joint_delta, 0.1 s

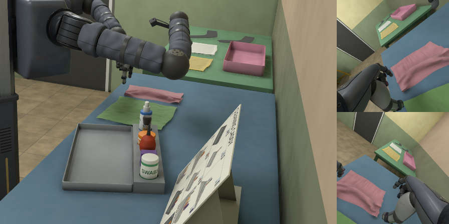R joints 71 56 -61 110 75 -64 17, 556 -184 182, 5 9 -99, 82 57 9, 48, tips 15 3 124, 15 90 125, 6 43 74, -10 40 66, -21 40 59. L joints 92 1 -103 108 65 -106 144, 429 -35 82, 2 -3 -100, -79 -61 0, 48, tips 15 -3 124, 15 -90 125, 6 -43 74, -10 -40 66, -21 -39 59. Torso joints 660. Base. Camera -674 -1472 669, 64 67 -37, 75 -66 9

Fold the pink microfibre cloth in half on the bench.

R500497499495500500498500t500500500i500500500m500500500r500501500l500500500 L500502499498499502497499t500500500i500500500m500500500r500500500l500500500 B502500504
